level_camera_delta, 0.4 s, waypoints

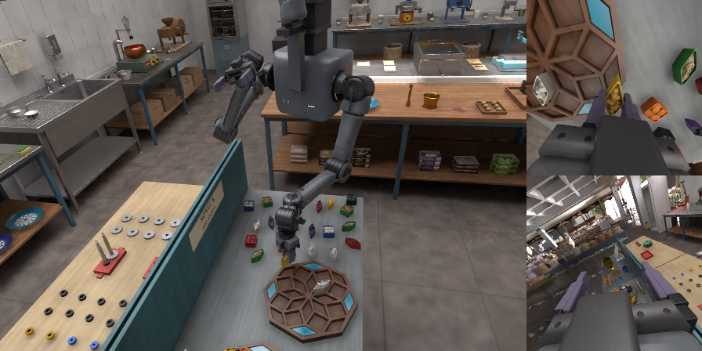R -141 367 1116, -35 8 -93, -90 26 35, 94. L 16 1050 987, 0 100 1, -55 -1 83, 30. Base. Camera 1143, -5 55 83, 100 8 0

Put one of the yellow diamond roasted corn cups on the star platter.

R500500500 L489502484499504500495 B500500500
